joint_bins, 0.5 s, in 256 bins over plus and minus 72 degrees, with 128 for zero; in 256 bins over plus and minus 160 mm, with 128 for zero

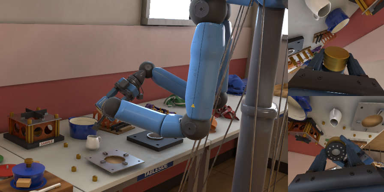R joints -3 -11 125 32 -74 -63, 472 -79 205, 54 54 -64, -83 46 -31, 57. L joints -16 -6 102 61 -51 -113, 490 -58 182, 45 -83 -31, 71 12 70, 64. Torso joints 736. Base. Camera -22 1400 613, 23 -95 -23, -97 -25 7

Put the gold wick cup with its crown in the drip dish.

128 128 128 127 128 197 128 128 128 128 128 128 128 147 128 128 128 128
